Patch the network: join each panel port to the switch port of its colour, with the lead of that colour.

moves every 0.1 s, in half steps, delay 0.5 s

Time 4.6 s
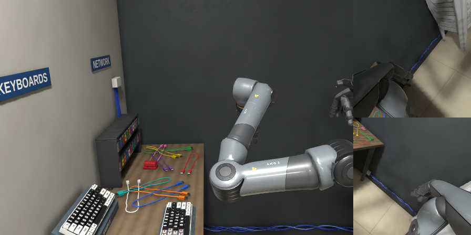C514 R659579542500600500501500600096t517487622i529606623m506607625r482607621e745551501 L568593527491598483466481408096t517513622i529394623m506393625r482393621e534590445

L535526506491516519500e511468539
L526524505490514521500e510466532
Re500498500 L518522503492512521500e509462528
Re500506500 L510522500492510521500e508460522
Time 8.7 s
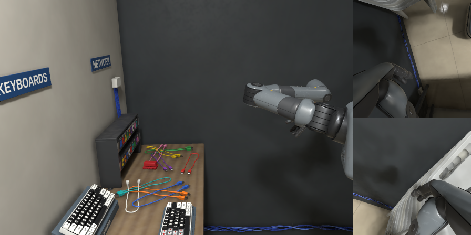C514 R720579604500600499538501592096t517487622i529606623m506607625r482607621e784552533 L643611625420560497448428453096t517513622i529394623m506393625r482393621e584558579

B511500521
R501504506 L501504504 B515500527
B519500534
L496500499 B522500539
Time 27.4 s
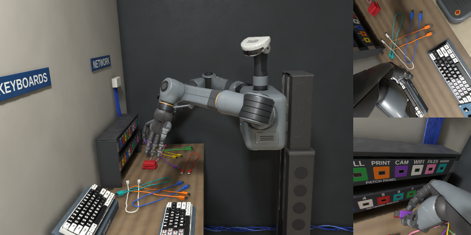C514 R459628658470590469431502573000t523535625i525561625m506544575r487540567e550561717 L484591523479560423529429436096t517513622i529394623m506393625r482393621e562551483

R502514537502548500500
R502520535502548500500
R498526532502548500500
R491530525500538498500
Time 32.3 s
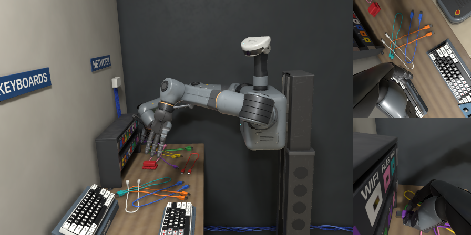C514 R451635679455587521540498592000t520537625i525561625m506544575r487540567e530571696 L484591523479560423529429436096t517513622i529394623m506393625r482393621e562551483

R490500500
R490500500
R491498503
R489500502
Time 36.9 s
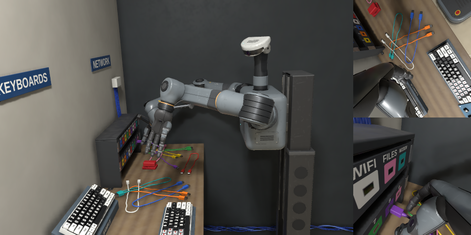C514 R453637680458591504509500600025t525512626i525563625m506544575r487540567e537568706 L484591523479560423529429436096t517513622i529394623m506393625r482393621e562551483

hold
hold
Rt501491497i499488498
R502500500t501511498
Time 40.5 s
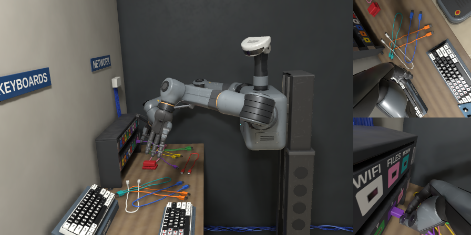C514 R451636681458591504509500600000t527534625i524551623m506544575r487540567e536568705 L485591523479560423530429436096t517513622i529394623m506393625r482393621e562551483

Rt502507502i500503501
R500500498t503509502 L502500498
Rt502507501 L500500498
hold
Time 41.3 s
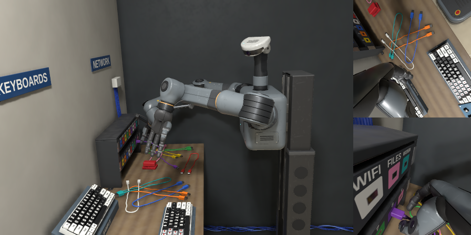C514 R451636682458591504510500600012t524525624i525564624m506544575r487540567e536568705 L484591523479560423529429436096t517513622i529394623m506393625r482393621e562551483

R533464488500498500500
R543438465500486500500
R545420439500472500500
R535416419500462500500
R521422406500456500500
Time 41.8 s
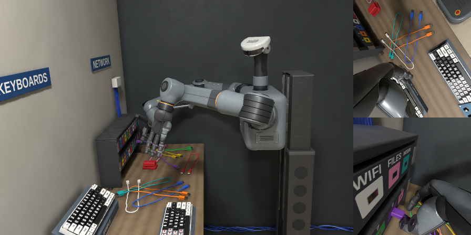C514 R451636682458591504510500600010t525528624i525564624m506544575r487540567e536568705 L484591523479560423529429436096t517513622i529394623m506393625r482393621e562551483

R507430402500452500500e500464490
R500434396500450500500
R497438394500450500500
R495440391498448500500
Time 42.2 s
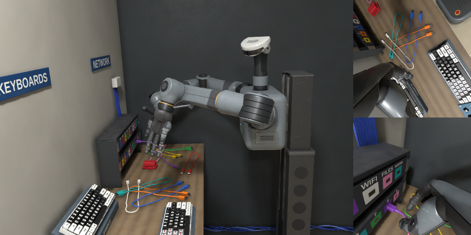C514 R460622672457590498495500600010t525528624i525564624m506544575r487540567e541562709 L484591523479560423529429436096t517513622i529394623m506393625r482393621e562551483

R491444391498448500500
R490448388500446500500
R489454390500444500500
R488460398500446500500
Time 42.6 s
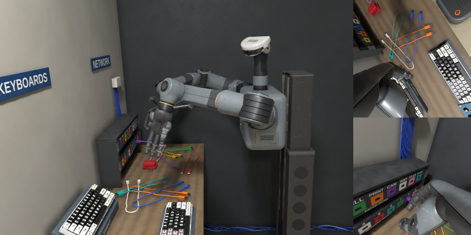C514 R462607650460590483461500592010t525528624i525564624m506544575r487540567e541554708 L484591523479560423529429436096t517513622i529394623m506393625r482393621e562551483

R491474423498456502500
R493486450498468502500
R496496479498484500500
R499500496498494500500
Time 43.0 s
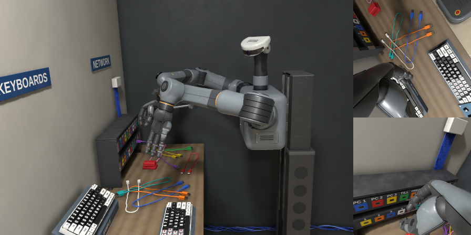C514 R461597629469591471432500573010t525528624i525564624m506544575r487540567e537551702 L484591523479560423529429436096t517513622i529394623m506393625r482393621e562551483

hold
hold
B501500499
B508500489
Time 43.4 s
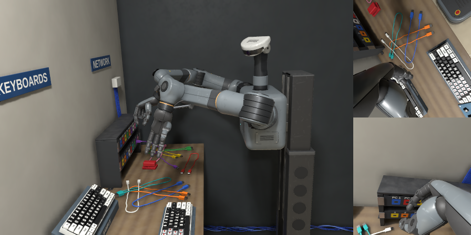C514 R459591611481591463411500546010t525528624i525564624m506544575r487540567e533551697 L484591523479560423529429436096t517513622i529394623m506393625r482393621e562551483

B519500472
R495504505 L493502505 B529499456
B530499453
B523499465
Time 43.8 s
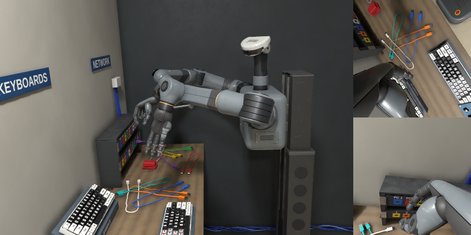C514 R459591610481590462410500545010t525528624i525564624m506544575r487540567e533552697 L484591523479560423529429436096t517513622i529394623m506393625r482393621e562551483

B511500486
R514488490502500502500 L516494491
hold
L510496492
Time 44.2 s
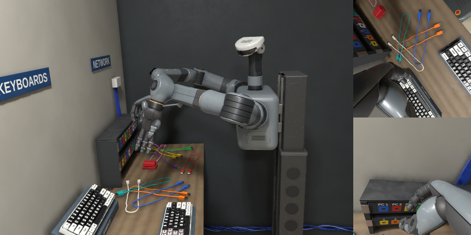C514 R454590621478590463414500551010t525528624i525564624m506544575r487540567e533552703 L473591532473560425525429434096t517513622i529394623m506393625r482393621e547551488

R495504503
hold
hold
hold
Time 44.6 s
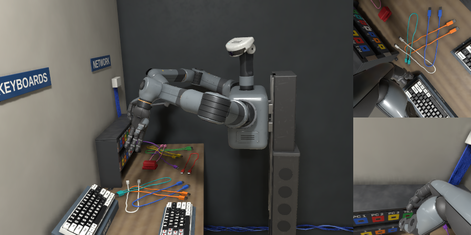C514 R448591633476590464417500556010t525528624i525564624m506544575r487540567e534552709 L461591543469560426520428433096t517513622i529394623m506393625r482393621e533551493

hold
hold
hold
Lm500508500r500502501
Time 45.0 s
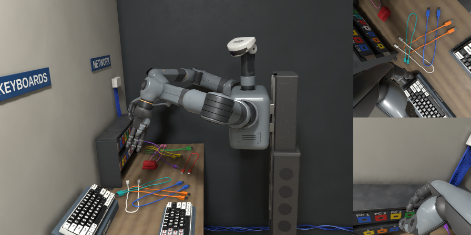C514 R448591632476590465417500556010t525528624i525564624m506544575r487540567e533552708 L461591542469560426521429433096t517513622i529394623m506393625r482393621e534551492

Lm500530495r502525501
Li500501500m500552475r505554485
Lm500551455r504558459
Lm500529459r502537448
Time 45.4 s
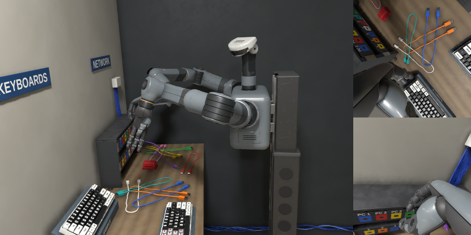C514 R449591632476590465417500556010t525528624i525564624m506544575r487540567e533552708 L462591542469560426521429433096t517513622i529394623m506393625r482393621e534551493

hold
Lm500501492
Lm500501497r500500495
Lt510494502i500506501
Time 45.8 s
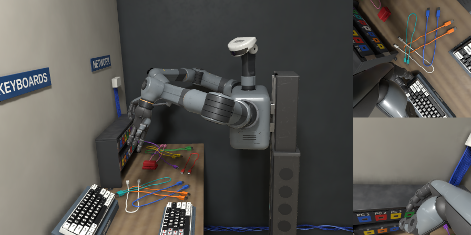C514 R449591632476590465417500556010t525528624i525564624m506544575r487540567e533552708 L462591542469560426521429433079t517513622i529395624m506438609r486436614e534551493

Lt509482502i499514503
Lt505470503i498519503
Lt501468501i498519502
Lt500476499i498519500
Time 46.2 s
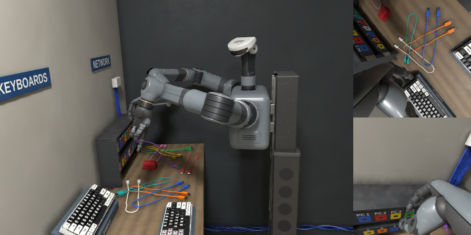C514 R449591632476590465417500556010t525528624i525564624m506544575r487540567e533552708 L462591542469560426521429433071t517513622i529395624m506456576r487460569e534551493

Li498519499
Li498515498
hold
hold
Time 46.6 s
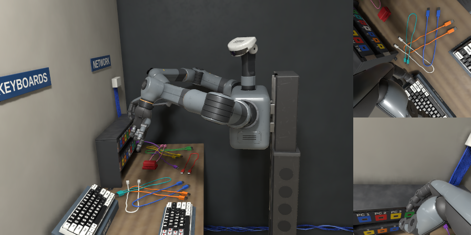C514 R449591632476590465417500556010t525528624i525564624m506544575r487540567e533552708 L462591542469560426521429433039t525490625i527412627m506457575r487460567e534551493

hold
hold
R502498502 L498498498500498500500
R509486518504500503500 L487488479502492502500
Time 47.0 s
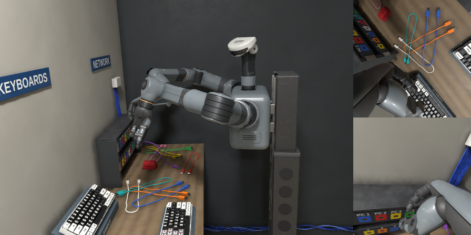C514 R449591632476590465417500556010t525528624i525564624m506544575r487540567e533552708 L462591542469560426521429433010t525472624i525434625m506457575r487460567e534551493

R518472538511502506500 L473474461505484507500
R522464567526504505500 L452460441508480514500
R525462590536508500500 L437450432506482521500
R522468602541512497500 L431450441496498534500
R522472605542514493500 L434456460482518545500
R523474608539516489500 L443460476471532548500
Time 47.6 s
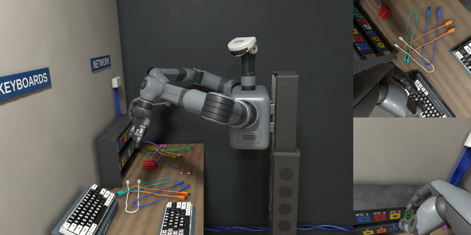C514 R449590633475591466417499556010t525528624i525564624m506544575r487540567e535551709 L461590540471560426523429433009t525471624i525436625m506457575r487460567e534551492

R523474610537520488500 L452460485467536547500
R525476608533522486500 L458462495464538542500
R528478607532524481500 L463466502461542538500
R528482605530524479500 L468472510459542533500
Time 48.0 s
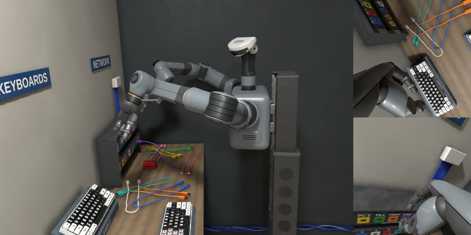C514 R454583652472595489420484558010t525528624i525564624m506544575r487540567e542545714 L448581527469558425540436434009t525471624i525436625m506457575r487460567e537550491

R530480605531526477500 L473474515458542529500
R534482606529530475500 L480476521459542527500
R535482600527530474500 L484480523457542525500
R530488581521524475500 L487484528455542522500
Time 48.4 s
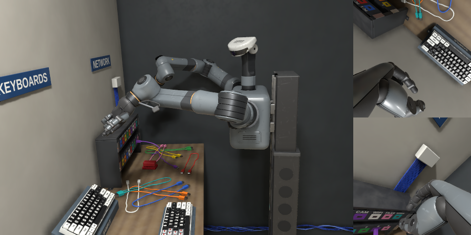C514 R459577676481597518427474563010t525528624i525564624m506544575r487540567e549541717 L436571523436525427546436438009t525471624i525436625m506457575r487460567e545549489

R521496555513518482500 L490488533456540520500
R511498528508510489500 L493492537454540518500
R504500509505504497500 L497498540452542516500
R500500500 L501502541453542514500
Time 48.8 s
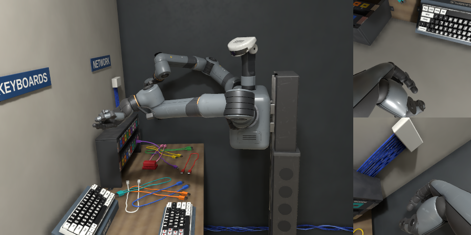C514 R466573699502592540435471570010t525528624i525564624m506544575r487540567e553539718 L429564527415489448543429444009t525471624i525436625m506457575r487460567e551548489

L503506541451540512500
L506510544451540512500
L508516546452542510500
L510524546450540505500
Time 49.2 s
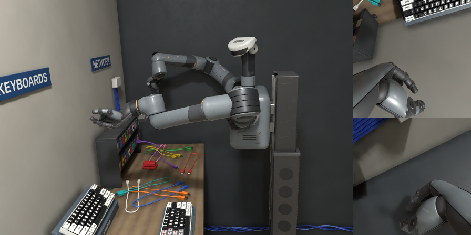C514 R472571712520585548442471576010t525528624i525564624m506544575r487540567e553538718 L426560535408464483539418458009t525471624i525436625m506457575r487460567e554547489

L512528547448540505500
L516532548449538503500
L518536548449538499500
L520546546448536495500
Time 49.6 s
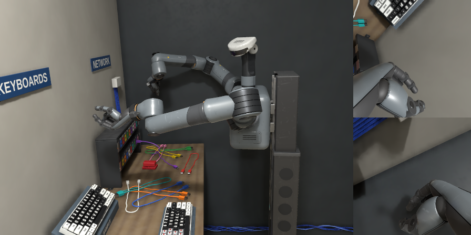C514 R472571713520585549442470576010t525528624i525564624m506544575r487540567e553538718 L427561546413457526538410477009t525471624i525436625m506457575r487460567e554547488

L520550546446534492500
L521556542445530488500
L521560540444526486500
L524566539442520485500
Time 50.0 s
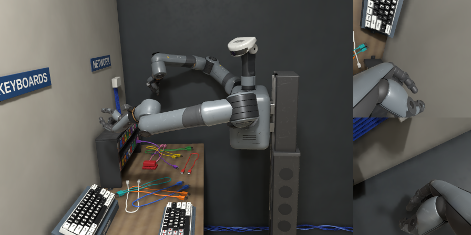C514 R472571712520585549442470576010t525528624i525564624m506544575r487540567e553538718 L430567557428471563538407501009t525471624i525436625m506457575r487460567e552550488

L522568536440514485500
L520568534438510485500
L519570532435504486500
L518572534436496493500e412504551
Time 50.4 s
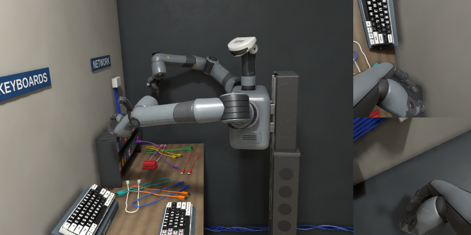C514 R472571712520585549442470576010t525528624i525564624m506544575r487540567e553538718 L435580568447504585536411527009t525471624i525436625m506457575r487460567e545551489

L516576537438492497500e405504566
L514582547438488505500e395512587
L510588557441484512500e391522608
L507592564450482519500
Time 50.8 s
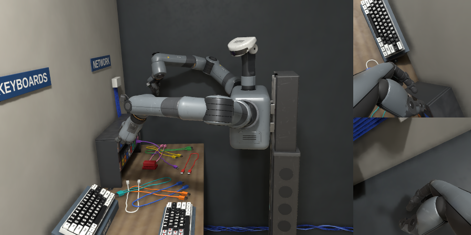C514 R472571712520585549442470576010t525528624i525564624m506544575r487540567e553538718 L440594575459541581533424556009t525471624i525436625m506457575r487460567e532553493

L506596568459482523500
L508602568473488513500
L511602563484494501500
L512588549491498494500
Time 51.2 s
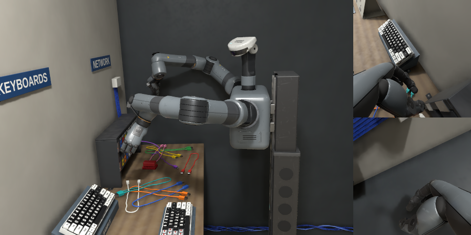C514 R472571712520585549442470576010t525528624i525564624m506544575r487540567e553538718 L444613582458578547527461588009t525471624i525436625m506457575r487460567e512555506

L508564532497498493500
L505534515
L503510505500500498500
hold
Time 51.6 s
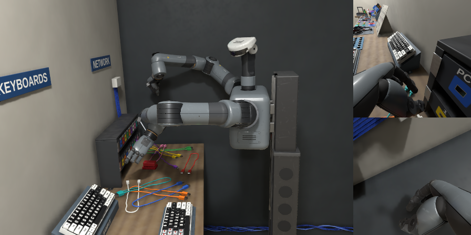C514 R472571713520585549442470576010t525528624i525564624m506544575r487540567e553538717 L444634595444581517519492598009t525471624i525436625m506457575r487460567e494564533

hold
Lt500510500
hold
hold
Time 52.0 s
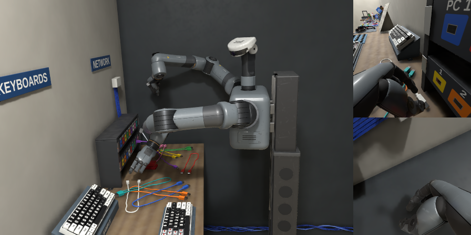C514 R472571713520585549442470576010t525528624i525564624m506544575r487540567e553538717 L446648603446583513517496598009t525471624i525436625m506457575r487460567e490573544

hold
hold
hold
hold
